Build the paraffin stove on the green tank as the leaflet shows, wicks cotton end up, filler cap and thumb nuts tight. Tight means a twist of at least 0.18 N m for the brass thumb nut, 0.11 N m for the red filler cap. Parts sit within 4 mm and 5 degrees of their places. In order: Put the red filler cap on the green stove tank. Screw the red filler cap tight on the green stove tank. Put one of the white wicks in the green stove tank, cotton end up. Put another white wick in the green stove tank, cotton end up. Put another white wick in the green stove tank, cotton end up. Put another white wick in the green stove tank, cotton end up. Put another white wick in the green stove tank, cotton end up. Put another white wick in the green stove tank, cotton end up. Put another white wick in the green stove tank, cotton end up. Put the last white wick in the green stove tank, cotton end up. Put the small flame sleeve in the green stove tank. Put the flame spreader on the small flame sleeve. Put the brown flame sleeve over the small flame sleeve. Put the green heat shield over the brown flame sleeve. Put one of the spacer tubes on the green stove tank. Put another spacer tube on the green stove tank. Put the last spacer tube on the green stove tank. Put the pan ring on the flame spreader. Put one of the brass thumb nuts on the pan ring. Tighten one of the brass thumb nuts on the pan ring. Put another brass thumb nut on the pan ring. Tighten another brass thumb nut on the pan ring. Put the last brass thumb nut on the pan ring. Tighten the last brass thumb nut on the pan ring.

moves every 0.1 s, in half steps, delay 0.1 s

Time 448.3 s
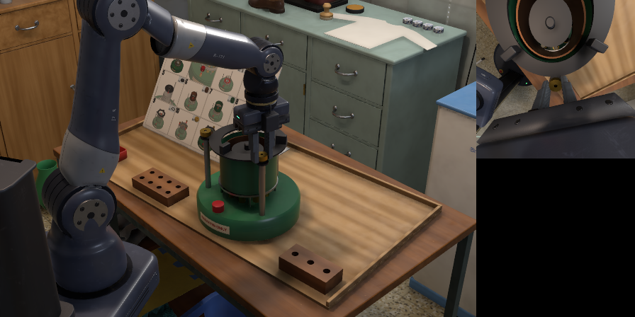C530 R510680559500600499592500538024e446582520

R498500501500612500500
R498500501500614500500
R498500501502612499500
R498500501502612499500
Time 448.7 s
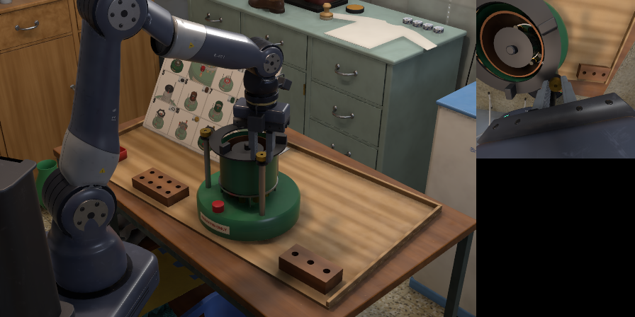C530 R510680559501600499589499455024e446582520

R498500501502610499500
R498500501503614501500
R498500501503612501500
R498500501500612500500
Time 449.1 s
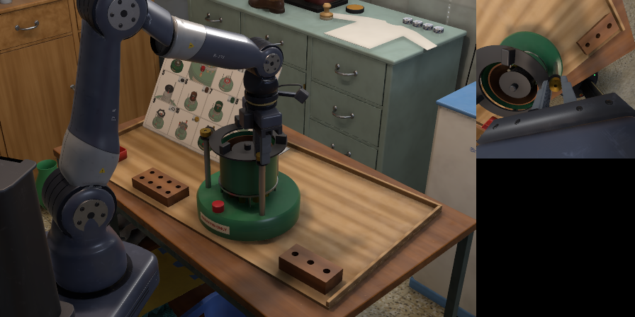C530 R510681559501600499514499401024e446582520

R498500501502614499500
R498500501502612499500
R498500501502614499500
R499500503502612499500
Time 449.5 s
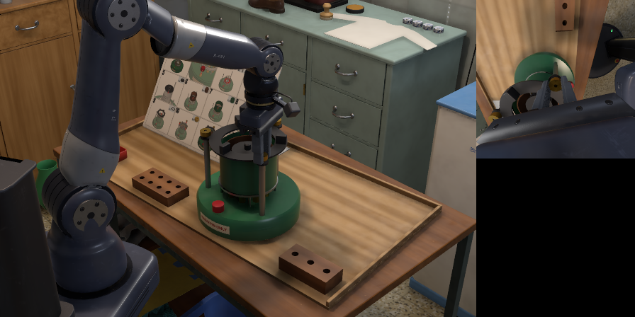C530 R510681559501600499442500418024e446582520

R499500503502612499500
R499500503502614499500
R499500503502614499500
R499500503502612499500
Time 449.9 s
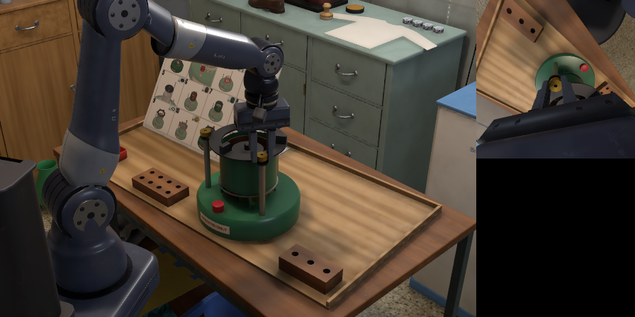C530 R510681559500600499401500490024e446582520

R499500503502610499500
R499500503502596499500
R499500503502568499515
R499500503502512499508
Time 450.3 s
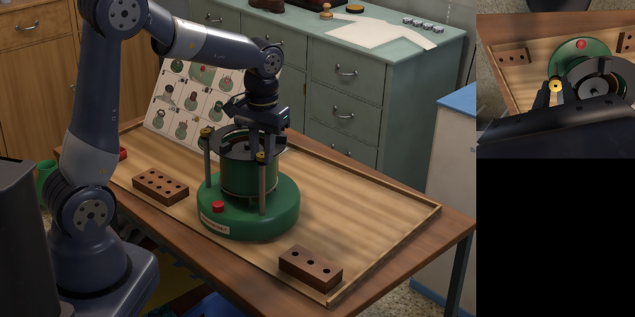C530 R510681559500600499421501561024e446582520

R500500500500456500500
R500498500500416500500
R500498500500396500500
R499500498500390500500
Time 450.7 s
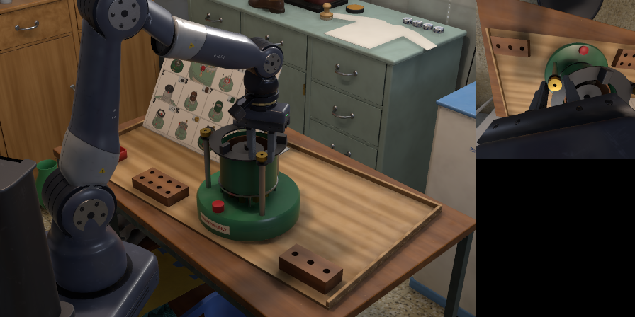C530 R509681559500600499403500526032e446582520

R499500498500388500500
R500500500500388500500
R500500500500388500500
R500500500500386500500
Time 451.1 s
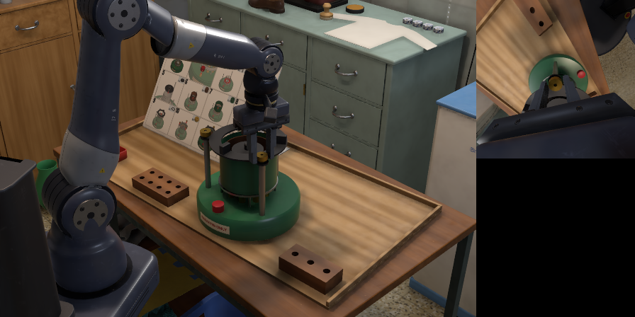C530 R510681559500600499423500436032e446582520

R499498498500388500500
R499498498500388500500
R500500500500386500500
R500500500500386500500
